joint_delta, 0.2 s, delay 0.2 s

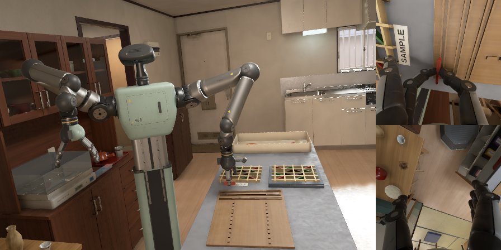R joints -23 134 31 120 -68 33 57, 445 -328 356, 0 0 -100, 0 100 0, 126, tips 0 -75 145, 23 74 147, 0 74 147, -23 74 147. L joints -56 129 6 135 -38 -14 -57, 274 354 66, -9 4 -99, 89 -45 -10, 0, tips 0 9 144, 23 -89 140, 0 -9 146, -23 -93 137. Torso joints 832. Base. Camera 1659 -128 687, -96 20 -20, 23 97 -11

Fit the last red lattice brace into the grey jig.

R500501500497499502498500 L666440315396518600193500t500481489i500501500m500528483r500512507 T499 B500500500
